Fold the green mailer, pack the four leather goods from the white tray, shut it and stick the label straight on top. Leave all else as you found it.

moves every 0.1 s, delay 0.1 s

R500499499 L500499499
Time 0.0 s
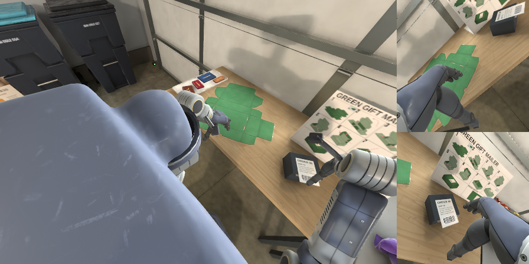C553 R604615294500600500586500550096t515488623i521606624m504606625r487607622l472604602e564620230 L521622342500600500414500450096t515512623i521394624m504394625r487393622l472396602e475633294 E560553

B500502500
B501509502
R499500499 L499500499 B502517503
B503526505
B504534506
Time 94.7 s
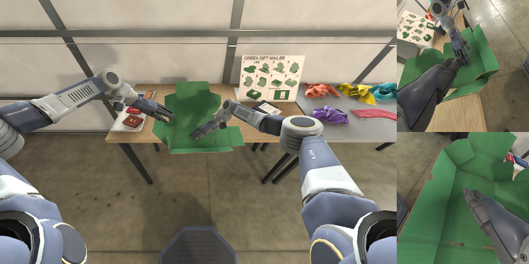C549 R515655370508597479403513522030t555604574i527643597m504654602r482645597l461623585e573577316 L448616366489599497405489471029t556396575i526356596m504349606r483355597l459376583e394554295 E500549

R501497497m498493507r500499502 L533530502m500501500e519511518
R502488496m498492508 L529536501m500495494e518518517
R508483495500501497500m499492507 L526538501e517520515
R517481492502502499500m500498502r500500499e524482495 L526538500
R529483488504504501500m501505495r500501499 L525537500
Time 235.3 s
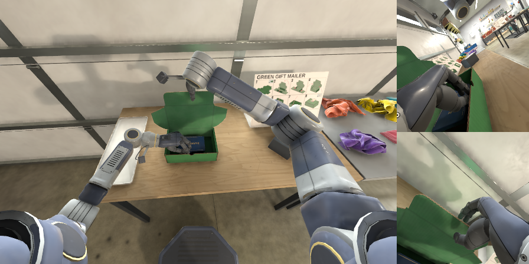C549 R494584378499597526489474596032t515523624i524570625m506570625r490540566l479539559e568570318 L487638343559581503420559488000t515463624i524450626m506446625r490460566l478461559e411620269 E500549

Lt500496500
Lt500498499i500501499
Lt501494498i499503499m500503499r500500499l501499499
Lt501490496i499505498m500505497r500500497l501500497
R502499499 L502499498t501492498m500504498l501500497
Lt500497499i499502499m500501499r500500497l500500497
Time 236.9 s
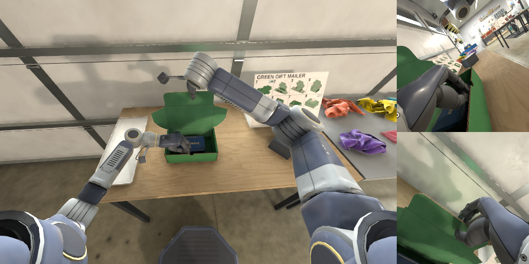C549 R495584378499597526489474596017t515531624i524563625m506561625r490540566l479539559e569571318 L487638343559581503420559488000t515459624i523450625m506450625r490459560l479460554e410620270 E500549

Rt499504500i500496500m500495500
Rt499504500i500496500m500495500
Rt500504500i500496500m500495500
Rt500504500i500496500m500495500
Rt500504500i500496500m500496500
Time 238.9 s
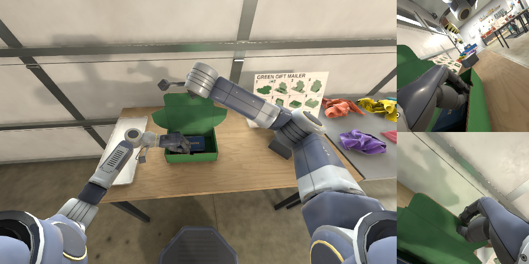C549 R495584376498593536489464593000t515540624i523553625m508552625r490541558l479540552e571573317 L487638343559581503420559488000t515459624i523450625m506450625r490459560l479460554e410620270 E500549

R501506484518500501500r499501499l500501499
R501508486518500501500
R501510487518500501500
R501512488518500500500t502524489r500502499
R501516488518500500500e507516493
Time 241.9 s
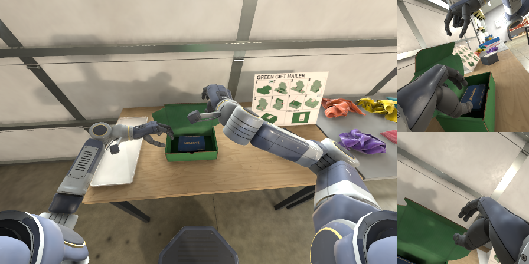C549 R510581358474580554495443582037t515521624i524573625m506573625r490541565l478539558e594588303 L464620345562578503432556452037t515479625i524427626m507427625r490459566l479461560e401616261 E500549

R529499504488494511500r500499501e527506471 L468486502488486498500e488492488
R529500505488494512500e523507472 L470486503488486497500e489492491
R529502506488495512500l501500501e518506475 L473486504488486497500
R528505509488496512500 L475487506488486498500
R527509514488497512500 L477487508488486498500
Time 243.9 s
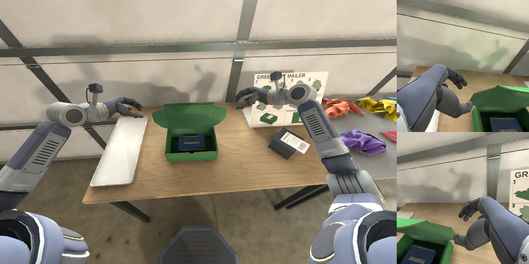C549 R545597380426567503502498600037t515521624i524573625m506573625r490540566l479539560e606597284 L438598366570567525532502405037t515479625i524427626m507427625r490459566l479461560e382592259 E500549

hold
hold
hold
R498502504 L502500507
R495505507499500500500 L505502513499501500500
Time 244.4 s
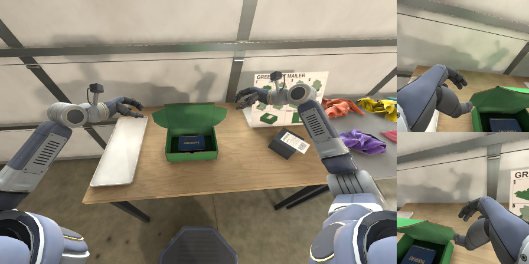C549 R545597380426567503502498600037t515521624i524573625m506573625r490540566l479539560e607597285 L438598367570566525533502405037t515479625i524427626m507427625r490459566l479461560e382592259 E500549

R490508505 L511507511499502500500e503497515
R485511501 L515512506
R484513497 L516513503
R484512496 L517512503
R485512498 L516512503
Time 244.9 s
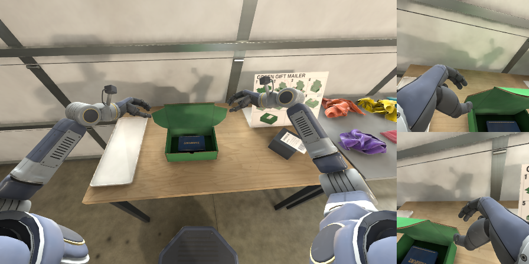C549 R538603382426567502502499600037t515521624i524573625m506573625r490540566l479539560e604599286 L445603372571567523531501405037t515479625i524427626m507427625r490459566l479461560e384592265 E500549

R486511499 L514512503
R492506499 L508507501
hold
R500499498 L501499499
hold
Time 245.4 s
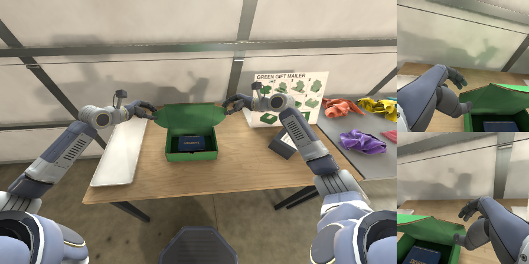C549 R533607381426567502502499600037t515521624i524573625m506573625r490540566l479539560e601602286 L449608373571567524531501405037t515479625i524427626m507427625r490459566l479461560e386595268 E500549

hold
L500499499
hold
R500499499
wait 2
R500500499t500505500i500496500m500495500 Lt500494500i500506500m500505500
hold
Ri500496500m500495500 Lt500494500i500506500m500505500
R500499499t500504500i500496500m500495500 Lt500495500i500506500m500505500
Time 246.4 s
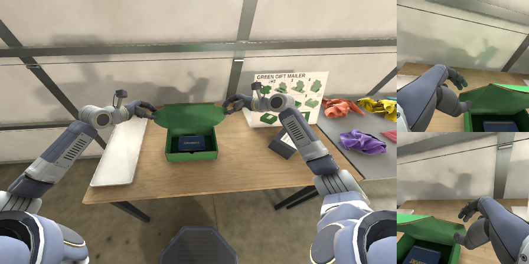C549 R533607381426567502502499600030t515525624i524570625m506569625r490540566l479539560e601602286 L449607373571567524531501405029t515475625i524432626m507431625r490459566l479461560e386595268 E500549

Ri500496500m500495500 Lt500495500i500506500m500505500
Rt500503500i500496500m500495500 Lt500495500i500506500m500505500
Rt500504500i500496500m500494500 Lt500495500i500506500m500506500
Rt500504500i500496500m500495500 Lt500495500i500506500m500506500
Rt500504500i500496500m500494500 Lt500495500i500506500m500506500
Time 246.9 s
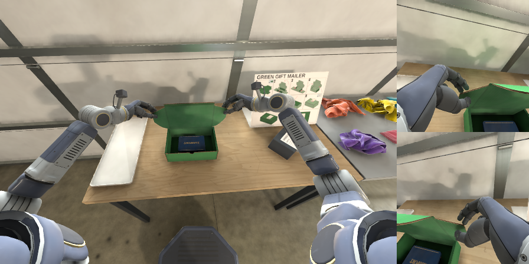C549 R533607382426567502502499600019t515529624i524564625m506562626r490540566l479539560e601602287 L449607373571567524531501405014t515468625i524440626m507438626r490459566l479461560e386595268 E500549

Rt500504500i500496500m500494500 Lt500495500i500506500m500506500
Rt500504500i500496500m500494500 Lt500495500i500506500m500506500
Rt500504500i500496500m500494499 Lt500494500m500506500
Rt500504500i500495500 Lt500496499i499503499m500502499
Rt500504500i500495500m500499500 Lt501490496i498506497m499504497r500500499l500500498
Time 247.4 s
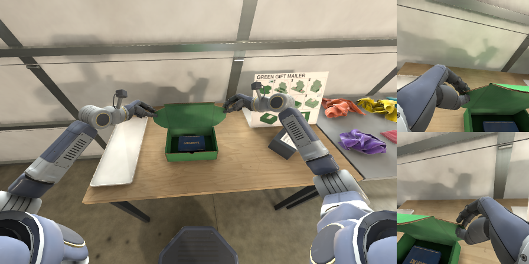C549 R533607382426567502502499600005t515535624i524558625m506553626r490540566l479539560e601602287 L449607373571567524531501405000t515462625i524448626m507446626r490459566l479461560e386595268 E500549

Rt500499500i500495500 Lt501484493i498508496m499507495r500500497
Rt500502499i500499500m500498499 Lt502482492i498509496l501500497
Rt500508497i499498498m499495497r500500499l500500499 Lt502482493m499508496r500500497
Rt501515495i498496498m499492496r500500497l500500497 Li497509497r500500497l501499497
Rt501518494i498494497m499491495
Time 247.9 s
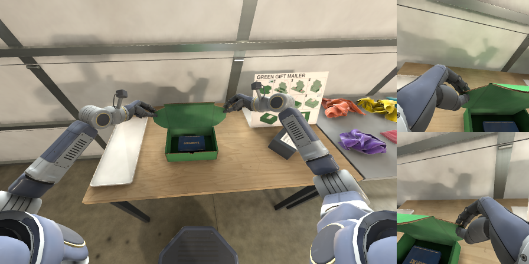C549 R533607382426567502502499600001t515536624i524552625m506552626r490540566l479539560e601602286 L450608373571567523531501405000t515461624i524448625m506447625r490459563l479461557e386595268 E500549

Rt502516494r500500497l501500497 Lr500500497l500500498
Rm499490495r500500497l501501498 Ll500500498
Rr500500497l501501498 Lr500499497l500500498
Rr500500497l500500498
Rr500500497l500500498 Lr500499498l500499498
hold
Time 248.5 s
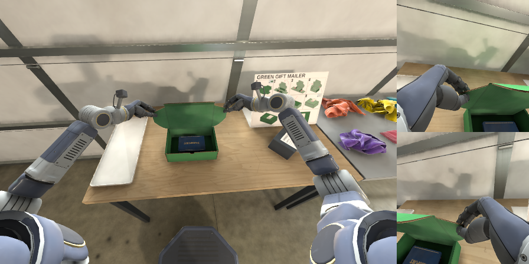C549 R533607381426567502502499600000t515539624i523551624m505552625r490540560l479540554e601602286 L450607373571567524531501405000t515461624i524449626m506447625r490459558l479460553e386595268 E500549

Rt501515495r500501498l500500498
Li498510496r500499499l500499499
L499500499
Rr499501499l500501499
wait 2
R500500494500508500500r500501499l500501499 L501500494500493500500
R500501489500515500500 L504500490500487500500e502507495
R499501486500517500500 L505500488500485500500e505511496
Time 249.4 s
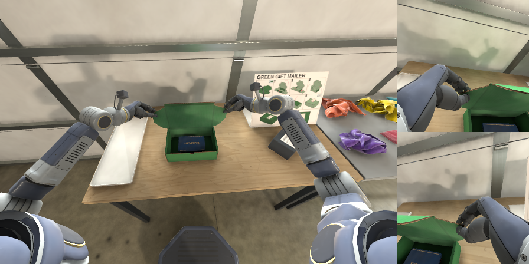C549 R533607380426567508510499599000t515538624i523551624m505552626r490542557l478542551e601603285 L450608372569566528537501407000t515461624i525449626m506447625r490458556l478458551e387596267 E500549

R497501486500517500500 L506500488500484500500e509515499
R495501487500517500500 L508500489500484500500
R494501487499517500500e491512495 L510500489500485500500
R491501486499517501500e488512498 L514500488500485500500
R488501484500517501500e484514500 L518500487500485499500
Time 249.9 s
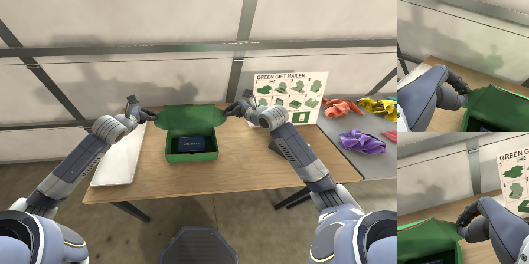C549 R533607375433567532542499591000t514539624i523551624m505553626r490542556l478542551e600610279 L452608367557567548563501423000t515461624i525449626m506447625r490458556l478458551e391604266 E500549

R485501483500517500500m500488494r500501499 L521500487500487499500
R482502484500516500500 L523501488500490500500i496511495m500506497r499499499
R479502485500514501500 L524503488501491500500
R477503485500512501500i499492497m499493496 L523506487503491500500
R477506483502509500500t498516494i499493498 L519511484504494500500e514512500
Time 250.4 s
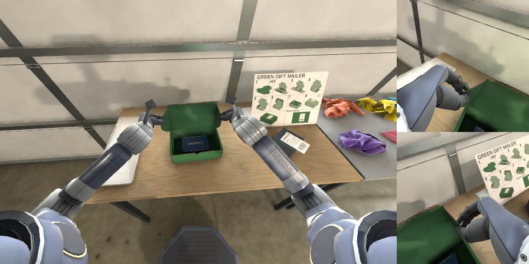C549 R527608368446566552568499573000t517537625i523554625m506550625r490543556l478542551e590617280 L460608362544565562580502440000t516461624i525447626m506449624r490457556l478458551e401611274 E500549

R478510480504506500500e484510497 L514516482505498500500i495514495m500503499e507512488
R483515478505503501500e491515483 L511519482505501500500
R488518478506499501500 L509522482505502501500t497482493m500502499
R492521479506497500500 L508525484504503501500
R493523481506496500500t496516494i498488496m500494497 L508526486504503501500
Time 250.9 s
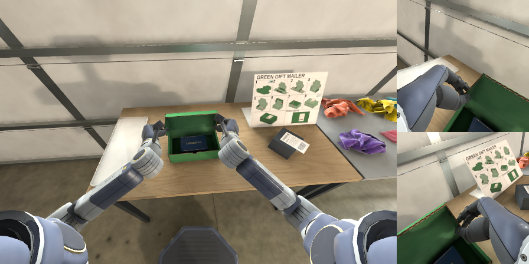C549 R522614359453559566577492563003t517537625i524558626m505550625r490543556l478542551e583624274 L463614354539556573584510447001t518462625i525444627m506448625r490457556l478458551e405618266 E500549

R493523483506496501500e500511458 L507527488504503501500
R493526485505496500500 L507530488502504501500t499483493i496515494m499508496
R494531489503495499500t496516493i497487495m500493496 L505533491501504501500
R496534492503495499500 L504533494502505501500
R499528495504496500500t499510496m500496498 L503531495502504501500
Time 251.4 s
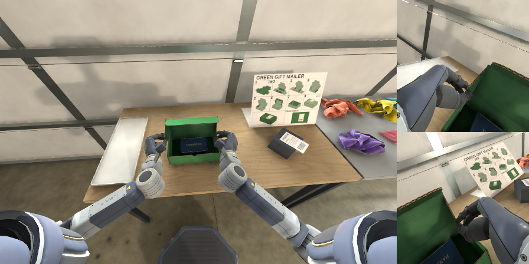C549 R521624352450550571575484564000t518546621i524555625m506546622r490543556l478542551e585629255 L464623349540547578583517447000t525457623i526441628m506446625r490457556l478458551e402618255 E500549

R502520495504497500500t499502499i499495498m500500501r500500501l500500501 L502527494501504501500
R501512496t498498501i500496499m500501501r500499502l501499502 L502516496501503501500t496491496m500502499
R501503497501499500500t498500500r500499503l501499503 Lt499492497
Rt499502500i499496499m501500500
Rt499504499i499495498m500499500
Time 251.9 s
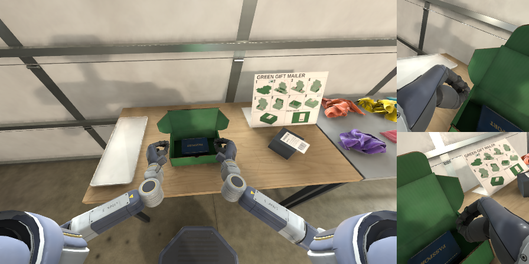C549 R522631349448546572573480566000t517544622i524554625m506547623r490542558l479541553e592625252 L464631346543546578580520444000t518453621i524446626m506454622r490457556l478458551e398616251 E500549

R501499499 L499499499i497511496
R505494499498499499500t498498500i499500499m500505501r500500502l501499501 L496494498498500500500t498499499i498505498m500494502r500501502l500501501
R511488499497498499500t498486502i501510501m501515502r500499505l500500503 L493487497497500500500t498514502i500490501m501484503r500502506l501501503
R516483498496498499500t498479502i500516501m500519502l500499505 L489482496495500500500t497524503i502484500m501476504r500501506l501503506
R518481498495497499500t498480501i500515500m500520501r500500503l500499504 L486479496494500500500t497524503i500486500m500480503r500502508l501502507
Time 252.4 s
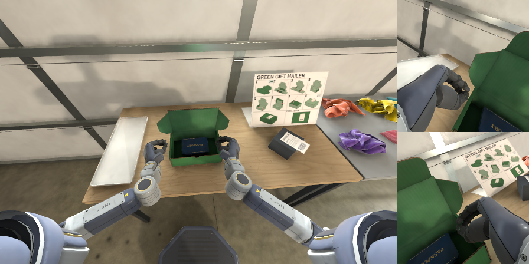C549 R525628349447549569571482568004t516538623i524559626m506555624r490541562l479540556e595623252 L462628345543548576580518443000t517458622i524442627m506445624r490459559l478459553e397615251 E500549

R519480498494497499500t499488500r500500502l500499503 L486478496494501500500i499490499m500488501e487485500
R519479499494497500500m500507500r500500502 L486478496494501500500i499496499e487485502
R518479499494497500500 L486477497494501500500l500500501e488485503
R517479500494497499500i500501500r500499501 L487477500494502500500e488484505
R515478505494497499500 L490478506493504500500e488481511
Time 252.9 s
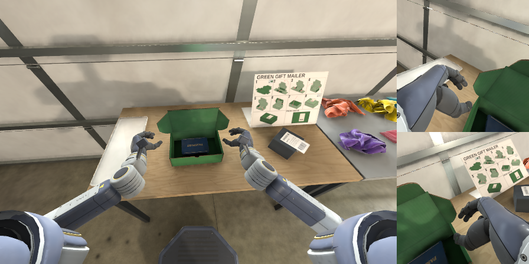C549 R535617349444557560567489573035t515522624i524571625m506571625r490541565l478539559e606615254 L454616343544557569579511440035t515478625i524429626m506428626r490460566l478461559e390607250 E500549

R512478510493497499500 L493479511493505500500e487477516
R507479515493497499500 L495480515493507500500
R503482517493497499500 L498483517494507500500
R499487517495498499500 L503489516496505500500
R495493515497499500500 L506497514497503500500
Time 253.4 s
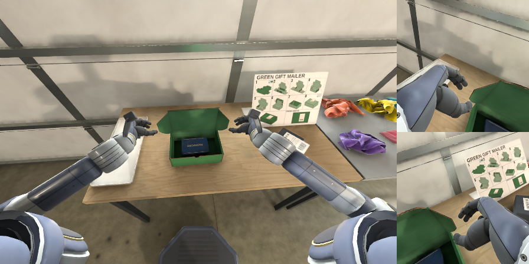C549 R539607356442565549563497578035t515522624i524572625m506571625r490540566l478539559e613602266 L452606351551565556572503431035t515478625i524429626m506428626r490460566l478461559e383595258 E500549

R492500513 L508502512
R491505511e493498516 L509505510
R490507510500500500500 L510506509
R490506510 L510506509e506502515
R490505510 L510505509e506501514
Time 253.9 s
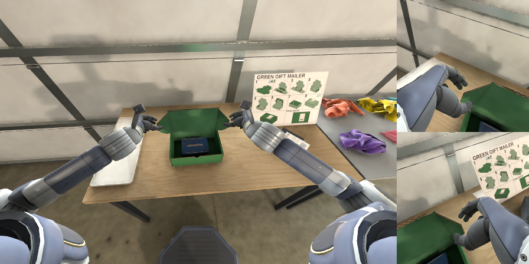C549 R535608363442566548562499578035t515522624i524572625m506571625r490540566l478539559e611599276 L457608357552566554571501430035t515478625i524429626m506428626r490460566l478461559e385594268 E500549

R491505509 L509505508e506502512
R495503505 L505503505
hold
hold
hold
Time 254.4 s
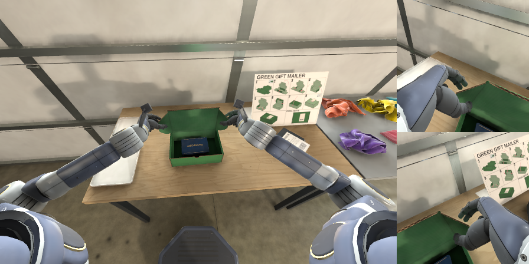C549 R532610366442566548562499578035t515522624i524572625m506571625r490540566l478539559e608599280 L459610360552566554571502430035t515478625i524429626m506428626r490460566l478461559e388594272 E500549

Rt500504500i500496500m500496500 Lt500494500i500505500m500505500
Rt500505500 Li500506500m500506500
Ri500496500m500496500 Lt500494500i500506500m500506500
Rt500504500i500496500m500496500 Lt500495500i500506500m500506500
Ri500496500m500496500 Lt500495500i500506500m500506500
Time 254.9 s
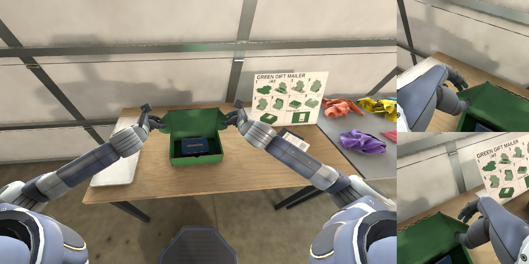C549 R532610366442566548562499578026t515526624i524567625m506567625r490540566l478539559e608600280 L459610360552566554571501430023t515472625i524435626m506434626r490460566l478461559e388594272 E500549

Rt500503500i500496500m500496500 Lt500495500i500506500m500506500
Rt500503500i500495500m500496500 Lt500495500i500506500m500506500
Rt500504500i500495500m500496500 Lt500495500i500506500m500506500
Ri500495500m500496500 Lt500495500i500506500m500506500
Rt500504500i500495500m500496500 Lt500495500i500507500m500506500
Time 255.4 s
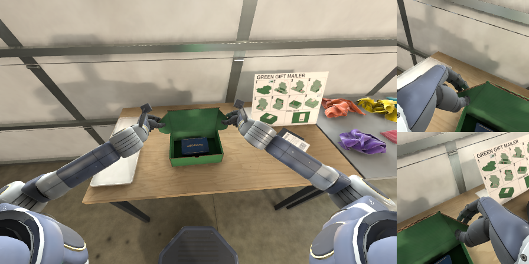C549 R532610366442566548562499578015t515531624i524560625m506561625r490540566l478539559e608600280 L459610360552566554571501430006t515465625i524444626m506444626r490460566l478461559e388594272 E500549

Rt500504500i500495500m500496500 Lt500495500m500505500
Rt500504500i500495500m500495500 Lt500497499i499503499m500502499
Rt500504500i500495500m500495500 Lt501490497i498505498m499505497r500499499
Rt500504500m500495500 Lt502482492i497508496m499508494r500500497l501499498
Rt500504500i500500499m500496500 Lt503476490i497511495m499511494
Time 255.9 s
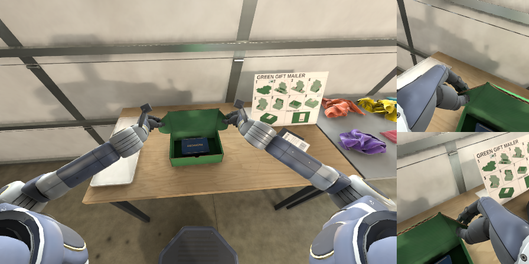C549 R532610366442566548562499578003t515536624i524554626m506554625r490540566l478539559e608600280 L459610360552566554571501430000t515462625i524448626m506447626r490460565l478461559e388594272 E500549

Rt500501500i499498500m500500499 Lr500500497l501499497
Rt501508497i498494498m500497498r500500499l501500499 Lr500500497
Rt502516493i497489496m499493495r500500497l501500497 Ll501500498
Rt502521491i497488495m499490495 Lr500500497l500500498
Rr500500497
